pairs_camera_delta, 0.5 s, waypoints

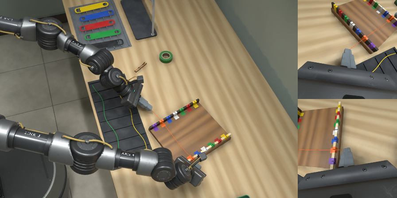R 180 256 1362, 44 5 90, 74 55 -39, 0. L -1 35 1520, 69 55 46, -25 79 -56, 0. Camera 2090, 2 -58 -81

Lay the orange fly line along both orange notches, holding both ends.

R: position x=+0 y=+0 z=+3 rotation rx=+0.0 ry=+0.0 rz=+0.1 grip=+22 | L: position x=+0 y=+3 z=+0 rotation rx=+0.0 ry=+0.1 rz=+0.6 grip=+22
